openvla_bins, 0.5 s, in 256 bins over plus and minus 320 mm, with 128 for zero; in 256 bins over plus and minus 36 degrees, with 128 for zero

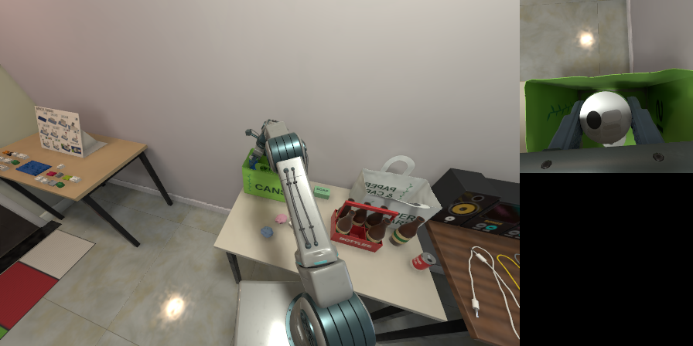R -37 -69 958, -39 59 71, 25 -67 70, 45. Base. Head 1 44. Camera 1528, 0 -72 -69

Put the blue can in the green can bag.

128 154 153 129 132 133 95 128 128 128 128 128
